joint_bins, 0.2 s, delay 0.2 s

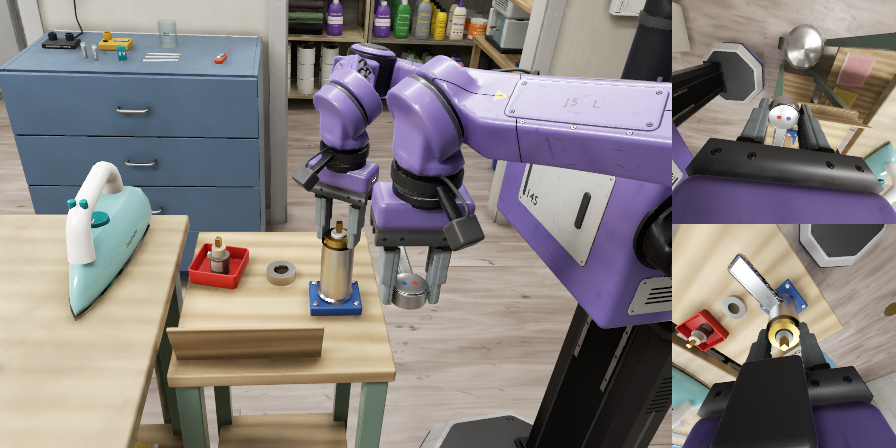R joints 96 30 97 104 -40 -123 -115, 451 -57 139, 0 0 -100, -79 61 0, 41. L joints 157 40 42 111 -15 -97 -22, 430 192 230, 0 0 -100, 99 -13 0, 41. Torso joints 666. Base. Camera 631 648 623, -20 -82 -54, -98 21 5

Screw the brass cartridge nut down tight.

143 127 112 128 130 143 197 85 128 128 128 128 128 128 128 83 128 128 128 128
